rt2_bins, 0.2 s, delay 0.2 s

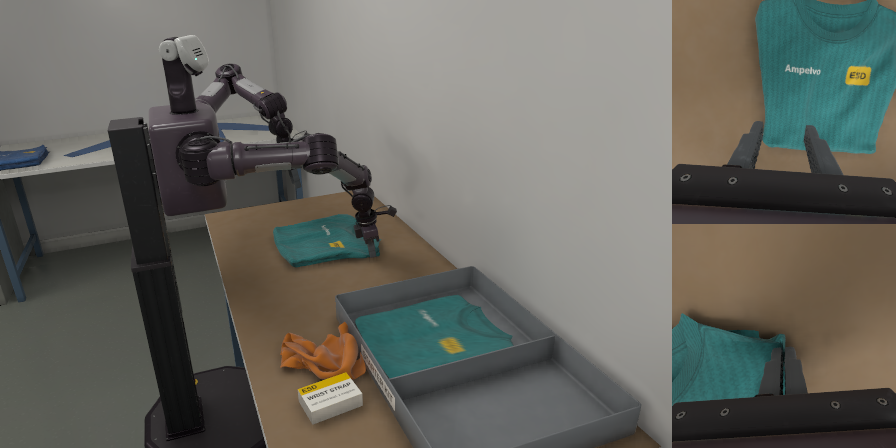R 585 -79 818, 15 7 -99, -16 -98 -9, 2. L 403 188 1012, 18 0 -98, 1 -100 0, 45. Base. Camera 13 -1600 1645, 26 88 -40, 95 -30 -5

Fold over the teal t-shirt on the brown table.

0 128 128 129 128 128 128 243 128 128 128 128 128 128 150 128 128 128
